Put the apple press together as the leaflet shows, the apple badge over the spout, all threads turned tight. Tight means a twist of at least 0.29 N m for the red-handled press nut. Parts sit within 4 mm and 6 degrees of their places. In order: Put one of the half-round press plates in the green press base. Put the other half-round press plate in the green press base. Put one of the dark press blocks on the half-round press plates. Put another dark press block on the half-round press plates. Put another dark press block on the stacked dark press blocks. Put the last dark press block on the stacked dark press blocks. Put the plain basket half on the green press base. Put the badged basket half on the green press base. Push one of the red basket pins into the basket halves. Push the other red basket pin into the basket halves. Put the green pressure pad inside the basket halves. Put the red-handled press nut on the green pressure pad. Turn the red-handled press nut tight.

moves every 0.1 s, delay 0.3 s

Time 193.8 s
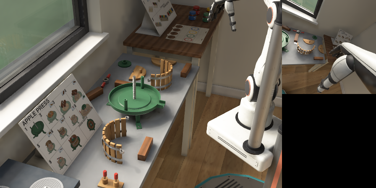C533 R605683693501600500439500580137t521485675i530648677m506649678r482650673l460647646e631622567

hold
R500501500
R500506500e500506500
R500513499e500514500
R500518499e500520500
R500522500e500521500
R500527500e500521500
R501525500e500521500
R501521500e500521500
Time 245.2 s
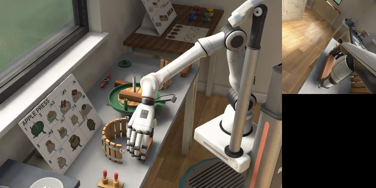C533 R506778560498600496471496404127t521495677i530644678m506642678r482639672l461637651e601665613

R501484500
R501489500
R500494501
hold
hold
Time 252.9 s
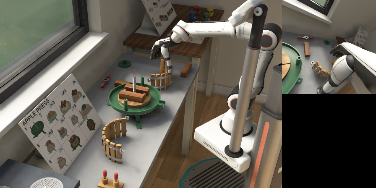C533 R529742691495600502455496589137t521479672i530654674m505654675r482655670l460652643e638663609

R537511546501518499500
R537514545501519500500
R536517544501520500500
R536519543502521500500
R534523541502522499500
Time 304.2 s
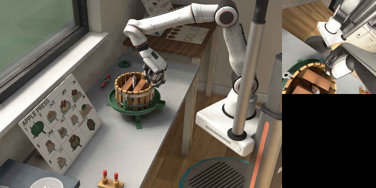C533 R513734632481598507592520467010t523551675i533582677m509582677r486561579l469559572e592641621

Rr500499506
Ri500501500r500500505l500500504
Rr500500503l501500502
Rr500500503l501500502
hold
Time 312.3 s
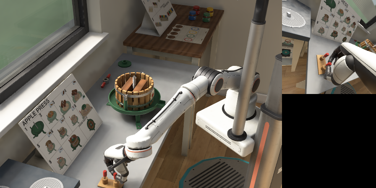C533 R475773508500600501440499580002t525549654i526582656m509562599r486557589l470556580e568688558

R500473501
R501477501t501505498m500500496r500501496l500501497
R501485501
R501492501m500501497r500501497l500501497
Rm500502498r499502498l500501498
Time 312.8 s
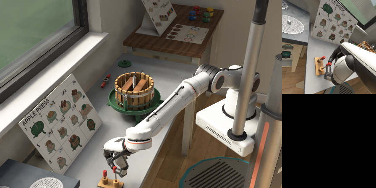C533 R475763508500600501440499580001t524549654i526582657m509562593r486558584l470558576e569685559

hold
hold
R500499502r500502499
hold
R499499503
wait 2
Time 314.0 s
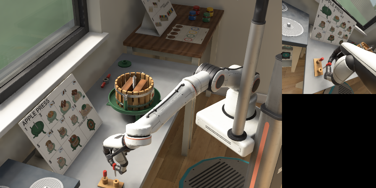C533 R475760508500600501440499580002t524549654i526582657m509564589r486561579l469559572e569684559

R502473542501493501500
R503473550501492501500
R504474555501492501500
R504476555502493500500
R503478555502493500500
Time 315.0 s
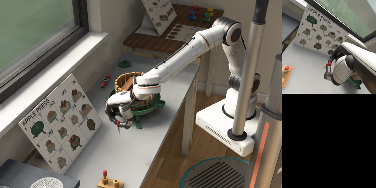C533 R477737552497600503422496562002t524549654i526581656m509564589r486561579l469559572e589646592

R504486557502494501500
R504488558501493501500
R504490558501492501500
R504493558502492501500
R504498551502492502500
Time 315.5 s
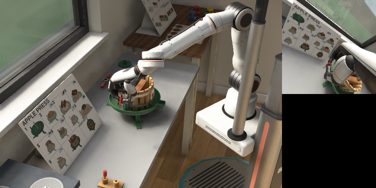C533 R479728583495600505415494552002t524549654i526581656m509564589r486561579l469559572e603638608

R503503544501492502500
R502507528501495501500
R502509515501497501500
R501506505
hold
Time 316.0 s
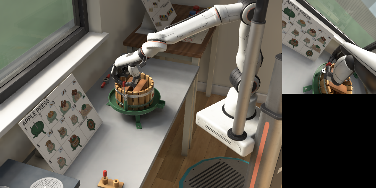C533 R480727612493600505407492537002t524549654i526581656m509564589r486561579l469559572e615636616

R501499500
Rt502505499
hold
hold
R501499499
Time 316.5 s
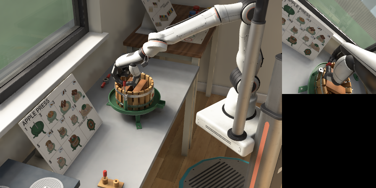C533 R480730616492600505406491534002t524549654i526581656m509564589r486561579l469559572e615636616

R502499499
hold
R501500500
hold
hold
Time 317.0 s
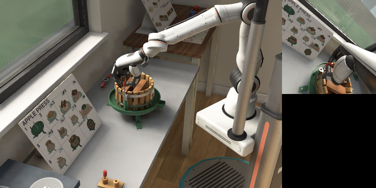C533 R480729615492600506407491534002t525549655i526582657m509564589r486561579l469559572e616636616

R501503500501500499500
R502507499501500498500
R502508499
R501506500
R501506501
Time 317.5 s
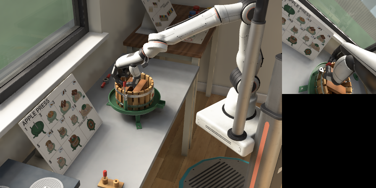C533 R480730615493600506406491534002t525549655i526582657m509564589r486561579l469559572e615636616

R501508501
R501511501
R501514501
R501515501
R501513500500500500500
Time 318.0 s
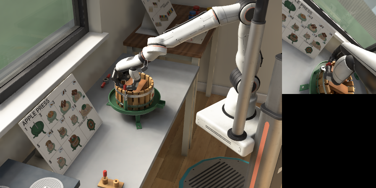C533 R481734615494600506406492534002t525549655i526582657m509564589r486561579l469559572e613636616

R501510500
R501507500
R501504501
hold
hold
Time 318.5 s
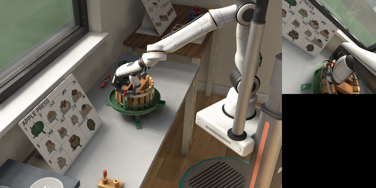C533 R481742615494600506406493534002t525549655i526582657m509564589r486561579l469559572e610636615

hold
Rt500502499i500498499
Rt500499500i500499500
Ri500501500
Rt500498500i500502500
Rt500498500i500503500
R501499500t500497500i500503500
Rt500497500i499504500m500500501r500500501l500500501
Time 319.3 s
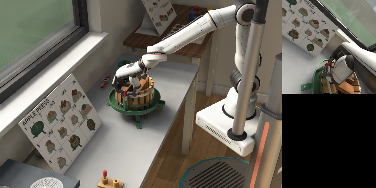C533 R481743615494600507406492534004t525548655i526582657m509564589r486561579l469559572e609637615

Rt500498500i499504500m500499507r500499502l500499502
Rm500497510r500497509l501497508
Ri500501500m500498511r500498505l501498505
R501495500m500500508r500498509l501498508
R501486501m500500503r500499507l501499506
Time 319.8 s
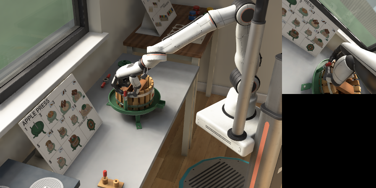C533 R481744615494600507406492534010t525545655i525588657m509563591r486561580l468559573e609637615

R500479493t499497500i499503500m500500503
R498478480m500500503
R495483465499500499500
R492491451t500499500
R491501444499501499500
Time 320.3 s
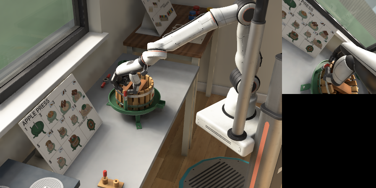C533 R481738614494600506406492534010t525544655i525589657m509561603r486558593l470555584e611636615

R491506442499501499500
R491508442498500499500
R492510444498500499500
R492512444
R491513445498500499500
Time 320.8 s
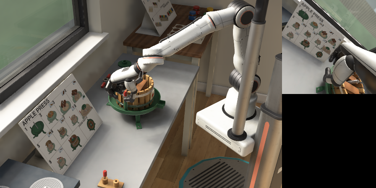C533 R476735587495600505407494536014t524541655i524592657m509562605r486558593l470555584e603638610

R491514445
R492515445498500500500
R492517444498500500500
R491519445
R491521446498500500500
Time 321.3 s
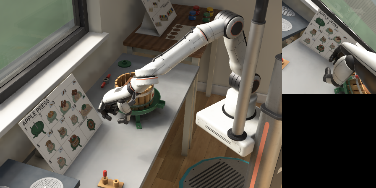C533 R471742556498600504407496537014t524541655i524592657m509562605r486558593l470555584e589645597

R492522448498501500500
R492523452498501500500
R493525460498500500500
R495523472498500500500
R498518485
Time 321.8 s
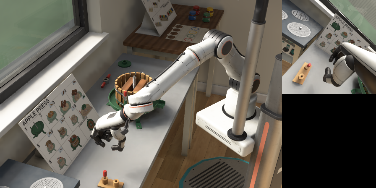C533 R466753525499600502408498538014t524541655i524592657m509562605r486558593l470555584e577660579

R499510495
R499503500
hold
R500499502
hold
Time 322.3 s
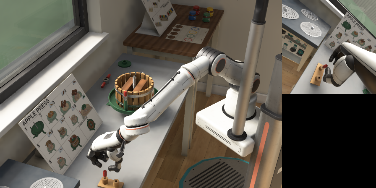C533 R464764511500600501408499539014t524541655i524592657m509562605r486558593l470555584e571671569

hold
hold
R500499502
hold
hold
hold
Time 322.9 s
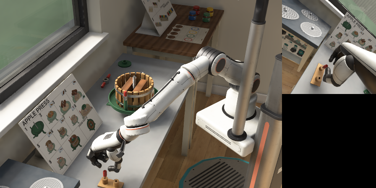C533 R464765511499600500408499539014t524541655i524592657m509562605r486558593l470555584e571671570

R500504502500501500500
R499509502501502499500
R499514502
R499516502
R500513502
R500510501
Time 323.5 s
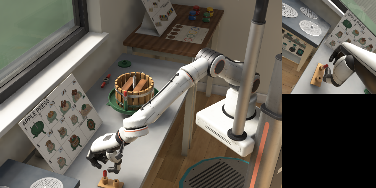C533 R463767512500600501408500540014t524541655i524592657m509562605r486558593l470555584e570673569

hold
R501501501
hold
Rt500503500i501496499
Rt500506500i501494499
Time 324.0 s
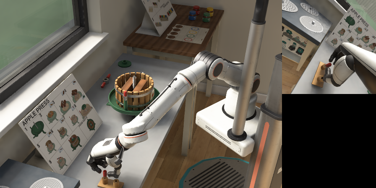C533 R463773512500600501408500540014t524541655i524592657m509562605r486558593l470555584e568675568

Rt500505500
Ri500495500
Rt500502500i500495500
hold
Rt500503500i501495500
Rt500503500i501495500
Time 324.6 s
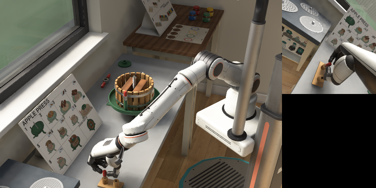C533 R463773512500600501408500540006t524547655i525586656m509562605r486558593l470555584e568675568

Rt500500499i500499499
Rt500502498i500498498m500500497r500500498l500500498
Rt501504497i501496497m500499495r500500496l501501496
Ri501496498r500500496
R500498501t501505498i501495498m500500495r500500496l501501496
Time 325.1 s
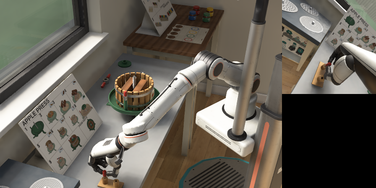C533 R463773512500600501408500540002t524548655i526582657m509562605r486558593l470555584e568675568

R500492501t500505499m500500495r500500496l501501497
R501484500r500501496l501501497
R501476500m500500496r500501496l500501497
R501473500501500500500m500500496r500501496l500501497
R500477501
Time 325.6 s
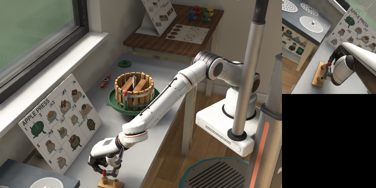C533 R463772512500600501408500540001t525549654i526581656m509561598r486558587l470557579e569675568

R500484501m500501496r499501496l500501497
R501492501
hold
Rt501504498m500502498r500502498l500501499
hold
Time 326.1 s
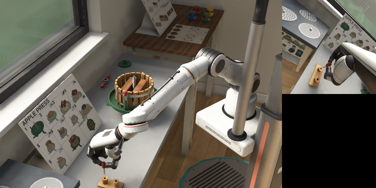C533 R463761512500600502408499540001t524549654i526581656m509561592r486559582l470558574e570672569

R500498501
R501491503
R503483506
R506474515
R507469524500501501500
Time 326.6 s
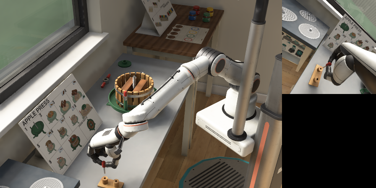C533 R463760512500600502408499540003t524549654i526581656m509564589r486561579l469560572e570672569

R509467536500502500500
R511468545501502499500
R512471549501502500500
R513474552501503500500
R513476554
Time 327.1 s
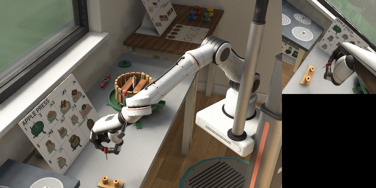C533 R466747522499600502409498542003t525549654i526581656m509564589r486561579l469560572e576661577

R513479554501502499500
R513481554501502499500
R514482556501502499500
R514484555501502499500
R513485555501502500500
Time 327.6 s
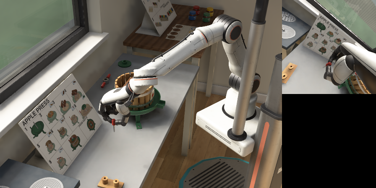C533 R473733550499600502411498545003t525549654i526581656m509564589r486561579l469560572e589646594

R513485556501502500500
R514486557502502499500
R514488556502502499500
R514490555501502500500
R514490556501502500500
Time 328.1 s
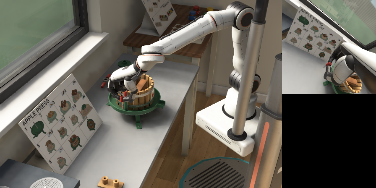C533 R480725580499600502412498548003t525549654i526581656m509564589r486561579l469560572e604638609

R514491556501502500500
R513492556501502500500
R514494556502502500500
R515495557502502500500
R514497557501502500500
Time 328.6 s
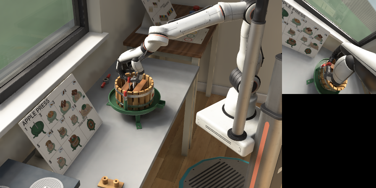C533 R487720611499600503414498550003t525549654i526581656m509564589r486561579l469560572e619635616

R514499557501503500500
R514502557502503500500
R514506556502503500500
R514511554502503500500
R512517545
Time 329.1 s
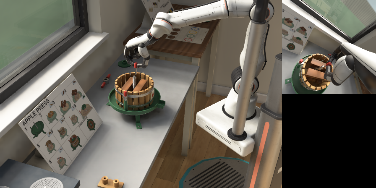C533 R495718642500600503415498553003t525549654i526581656m509564589r486561579l469560572e627635617

R509522536501502501500
R505521521501502501500
R503516509
R502509502502501500500
R501502500
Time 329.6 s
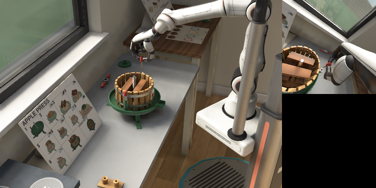C533 R501726668500600503418498557003t525549654i526581656m509564589r486561579l469560572e625635617

hold
hold
hold
hold
Rt502504499
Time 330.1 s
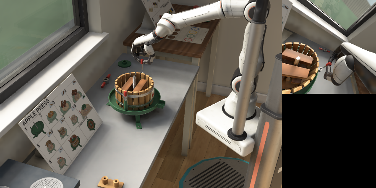C533 R501730671500600505418497558003t525549654i526581656m509564589r486561579l469560572e623635617

R501500499
hold
hold
hold
R502502499501500500500
R503506497502499499500
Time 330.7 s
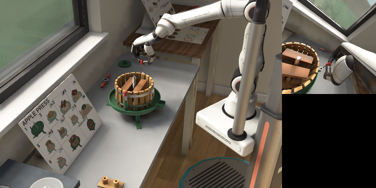C533 R501730671500600505418497558003t526549654i526581656m509564589r486561579l469560572e623635617

R503507497502499499500
R501506499
R501507500
R501508500
R501511501
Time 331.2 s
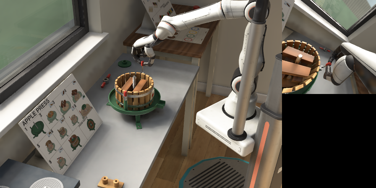C533 R502733670501600507418496557003t526549654i526581656m509564589r486561579l469560572e623635617

R501514501
R502515500
R501512500
R501509500
R501507500
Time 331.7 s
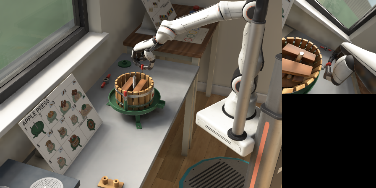C533 R502738670501600507418496557003t526549654i526581656m509564589r486561579l469560572e621635618

hold
hold
hold
Rt500503499i500497499
Rt500501500i500499500
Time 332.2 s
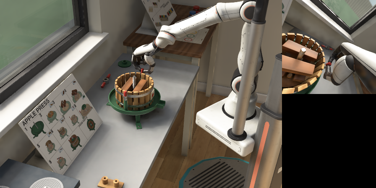C533 R502744670501600507418496557003t526549654i526581656m509564589r486561579l469560572e619635619

Rt500499500i500501500
Rt500499500i500501500
Rt500498499i500502499
Rt500497500i500502500
Rt500496500i500504500
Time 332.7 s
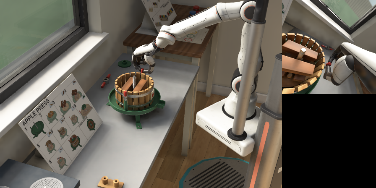C533 R502743670501600508418496557004t526548655i526582657m509564589r486561579l469560572e619635619

Rt500498500i500504500m500499503r500499502l500499502
Ri499503500m500499508r500499505l501497504
Rt499500500i499502500m500499508r500498505l501497508
Rm500500509r500498509l501498504
R501492500m500500508r500499506l500499502
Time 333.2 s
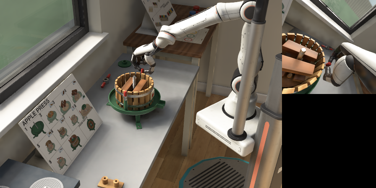C533 R502743670501600508418496557010t526544654i526586656m509564590r486560580l469560573e619635619

R501483500m500498506r500500505l500500502
R501473500t500501500m499499504r500500503
R501469500m499500502r500500503
R501473500l501500502
R501481500r500499502l501500502
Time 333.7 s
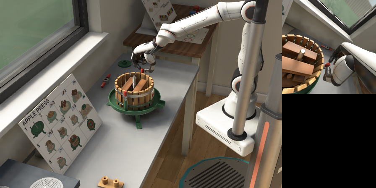C533 R502740670501600508418496557010t525544654i525589656m509562603r486558590l469556579e621635618

R501491501m500500501l500500502
Rl500500502
Rl500499502
hold
hold
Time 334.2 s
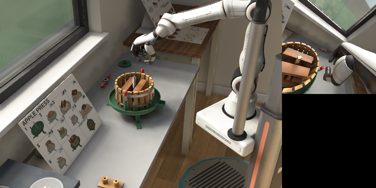C533 R502728670500600508418496557009t525545654i525589656m509562605r486557593l470556582e625635617

Rt500496506i500505506m500500506
Rt499480518i500524520m499507531
Rt498458522i503545522m497538561
Rt499451515i506546513m498573564l501500500
Rt499462504i508533501m499577540
Rt498480499i506515498m503545512
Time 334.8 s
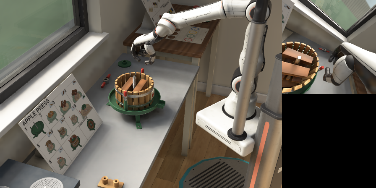C533 R502729670501600508418496557019t525539662i524597665m509561615r486557594l469555584e625635617

Rt498490498i504507498m503523500
hold
hold
R500494505t500503501i500499500m500497500
R498490512500501501500t500504501m500497500
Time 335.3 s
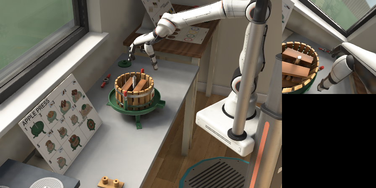C533 R502729670501600508418496557137t522486676i533646678m508642678r486557594l470556584e625635617

R494493525499503501500t500508502i500498500m500495500r500501498l500500498
R490499537499505500500t500507501i501502499r499500500l500500501
R486506546499505500500t500510500i501498498m500492500l500500501
R484511552499505501500t500511500i501499498m500488500r500500501
R485515553499505501500t500510500m500488500
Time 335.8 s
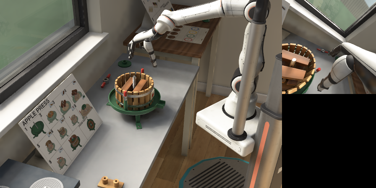C533 R501726676500600507419496559132t522489676i533638680m509645678r486557593l470556584e622635618

R485517553500504501500t500511500i500495499m500488500
R484519555501504501500t500510500i500491500m500488500
R485520553501504501500t500510500i500491500m500488500
R485521552501504502500t500510500i500490500m500488500
R486522551501504502500t500509500i500491500m500488500
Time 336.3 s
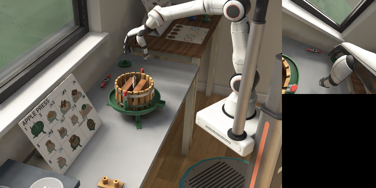C533 R492733703502600503424499566107t522504677i534634679m509630678r486557594l470556585e603639631

R486523550501504502500t500509500i500491500m500488500
R486524550501504502500t500509500i500490500m500488500
R486526550501504501500t500509500i500489500m500488500
R485527549501505502500t500509500i500488500m500495500
R485529548501505502500t500510500i500487500m500495500
